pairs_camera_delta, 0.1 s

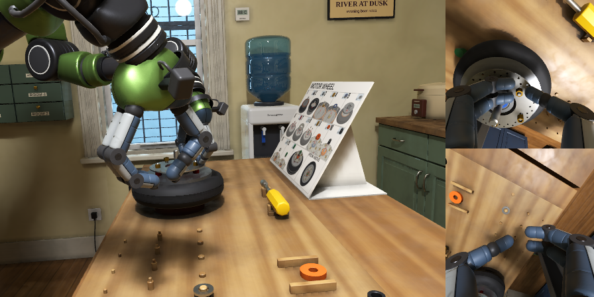R -71 41 428, 4 98 18, -81 14 -58, 16, tips 0 -17 130, 12 16 131, -12 16 131. L -53 34 796, 4 98 19, 55 13 -82, 14, tips 0 16 130, 12 -15 130, -12 -15 130. Base. Camera 284, -4 -98 -18

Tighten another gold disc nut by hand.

R: position x=+0 y=+0 z=+0 grip=+1 thumb thumb_x=+0 thumb_y=+1 thumb_z=+0 index index_x=+0 index_y=+0 index_z=+0 middle middle_x=+0 middle_y=+0 middle_z=+0 | L: position x=+0 y=+0 z=+0 grip=-10 thumb thumb_x=+0 thumb_y=-5 thumb_z=+0 index index_x=+0 index_y=+5 index_z=+0 middle middle_x=+0 middle_y=+5 middle_z=+0 | base forward=+0 left=+0 turn_left=+0.0
